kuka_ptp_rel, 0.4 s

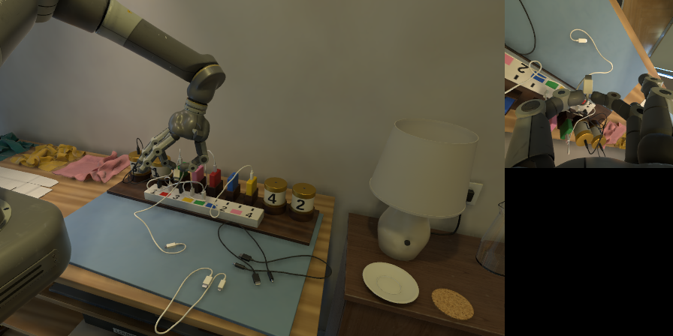R joints -34 63 -55 90 -91 -94 39, 604 53 216, -23 25 -94, -61 71 34, 9, tips 0 -19 159, 30 95 177, 0 13 161, -30 95 176. Torso joints 976. Base. Camera -74 -423 627, 84 30 -45, 36 -93 4

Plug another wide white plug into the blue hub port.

PTP_REL {A1 3.14, A2 1.16, A3 -0.44, A4 -4.45, A5 3.32, A6 0.77, A7 -15.97}
GRIP(0.0)
SET_torso({t1 -1.0})
